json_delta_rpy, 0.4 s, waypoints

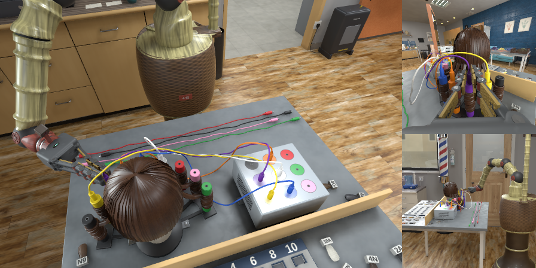R 647 -300 164, 67 74 -3, 74 -67 2, 12. Base. Camera 1037 -116 674, -66 14 -74, 23 97 -2

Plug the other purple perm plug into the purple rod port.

{"arm": {"position": {"x": -1.2, "y": -0.7, "z": 1.0}, "rotation": {"roll": -0.2, "pitch": 0.1, "yaw": 0.0}, "grip": 0.17}}
